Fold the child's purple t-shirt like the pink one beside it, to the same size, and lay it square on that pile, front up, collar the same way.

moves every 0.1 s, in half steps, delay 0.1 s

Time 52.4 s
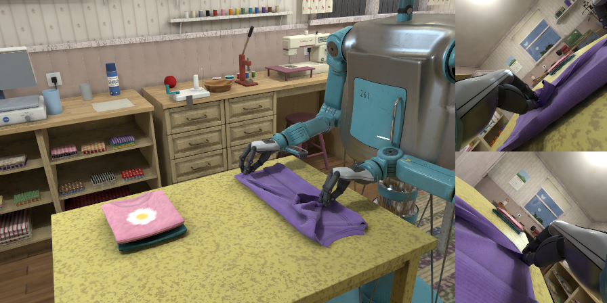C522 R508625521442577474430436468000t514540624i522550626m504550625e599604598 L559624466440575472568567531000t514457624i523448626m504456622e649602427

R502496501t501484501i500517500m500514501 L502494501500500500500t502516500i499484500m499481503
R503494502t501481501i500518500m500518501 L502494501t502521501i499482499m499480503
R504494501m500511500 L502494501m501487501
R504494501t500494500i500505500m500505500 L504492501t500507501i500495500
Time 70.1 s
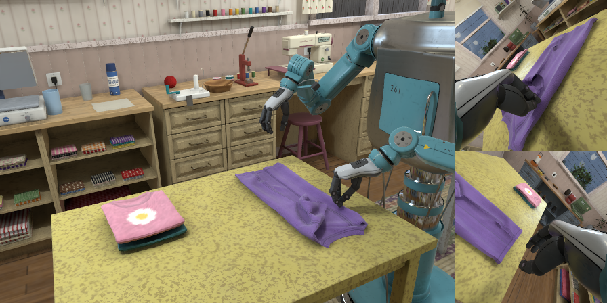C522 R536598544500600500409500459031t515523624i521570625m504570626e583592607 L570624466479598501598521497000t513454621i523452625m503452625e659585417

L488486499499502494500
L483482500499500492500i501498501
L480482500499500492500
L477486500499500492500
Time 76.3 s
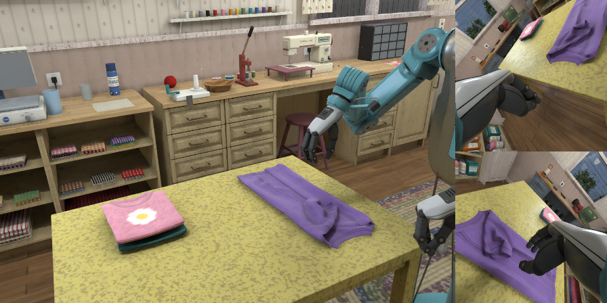C522 R559598481500600501409501459031t515523624i521570625m504570626e606592544 L594611398500600500600500496000t512453621i524451625m503448627e673576349

B500507486
B500513479
B500518472
B501521466
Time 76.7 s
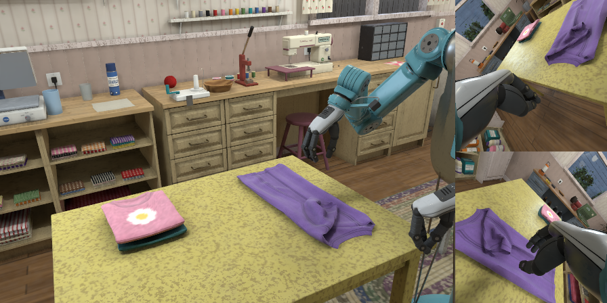C522 R561598484500600500407500463031t515523624i521570625m504570626e613592545 L592611400500600499600500491000t512453621i524451625m503448627e667576346

Li500499500 B501524460
B501527454
B501531449
B502534444
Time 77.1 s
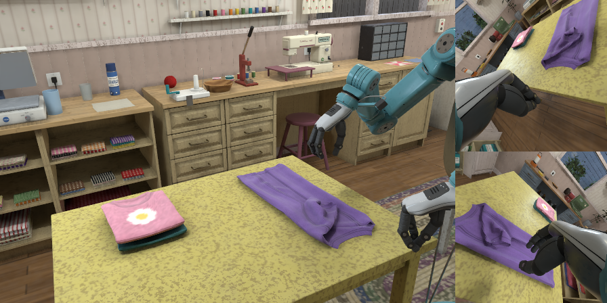C522 R567598489500600500403500474031t515523624i521570625m504570626e624592544 L588611402500600499598500480000t512453621i523453625m503448627e657576341

B502536439
Li501497501 B503538434
B503541430
Lt500501500 B503543427
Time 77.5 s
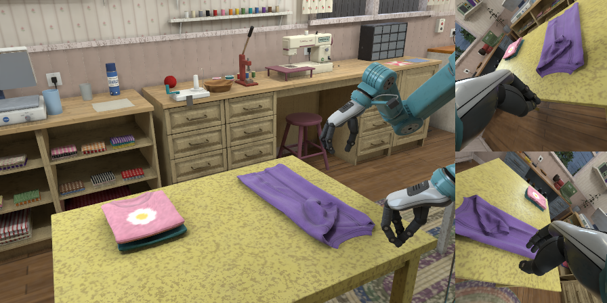C522 R577598496500600500400500493031t515523624i521570625m504570626e644592539 L582611406500600499592500461000t512454621i523453624m503448627e638576333

B503544425
B503546423
B503547420
B504548419
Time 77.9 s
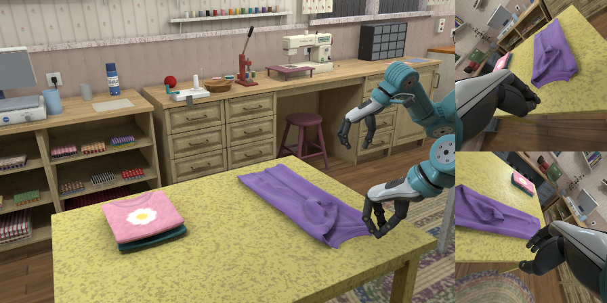C522 R594598502500600500402500519031t515523624i521570625m504570626e672592523 L574611414499600500579500438000t512454621i523453625m503448626e606576329

B504548419
B504548419
B503547419
B503546420
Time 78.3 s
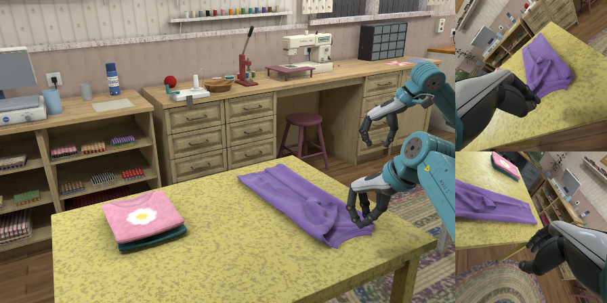C522 R611598503500600500410500544031t515523624i521570625m504570626e692592504 L569611423499600500561500420000t512454621i523453625m503448626e578576333

B503545422
B503545425
B503543428
B503541431
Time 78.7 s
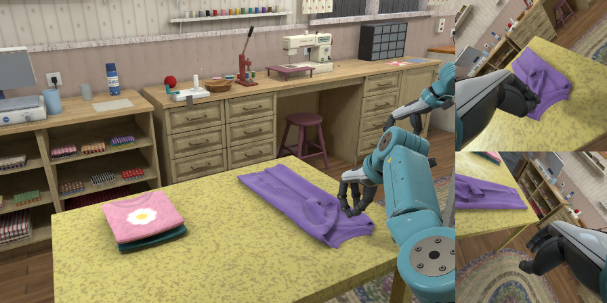C522 R626598501500600500423500564031t515523624i521570625m504570626e706592482 L567611433499600500540500408000t512454621i523452625m503448626e555576343

B503538435
B502536439
B501533444
B501530449
